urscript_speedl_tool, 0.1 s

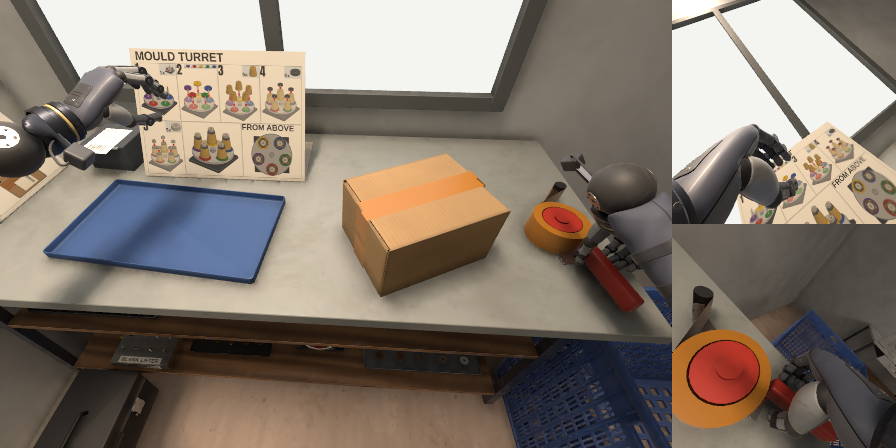R 498 479 378, 0 100 0, 98 0 18, 43, tips 15 18 124, 21 76 126, 4 76 125, -12 75 122, -27 78 110. L -326 260 554, 37 57 73, -26 82 -51, 26, tips 15 -26 124, 21 -67 126, 4 -67 126, -13 -67 122, -28 -70 109. Base. Head 4 46. Camera 1292, 0 72 70, 100 0 0

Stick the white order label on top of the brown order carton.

speedl(in_tool([0.003, 0.000, -0.044, 0.00, 0.00, 0.00]), a=5) # right
rq_move(141) # right
set_thumb([0.000, 0.000, 0.000]) # right
set_index([0.000, 0.000, 0.000]) # right
set_middle([0.000, 0.000, 0.000]) # right
set_ring([0.000, 0.000, 0.000]) # right
set_little([0.000, 0.000, 0.000]) # right
speedl(in_tool([0.000, 0.000, 0.000, 0.00, 0.00, 0.00]), a=5) # left
rq_move(185) # left
set_thumb([0.000, 0.000, 0.000]) # left
set_index([0.000, 0.000, 0.000]) # left
set_middle([0.000, 0.000, 0.000]) # left
set_ring([0.000, 0.000, 0.000]) # left
set_little([0.000, 0.000, 0.000]) # left
set_base([0.000, 0.000, 0.00])
set_head([0.00, 0.00])
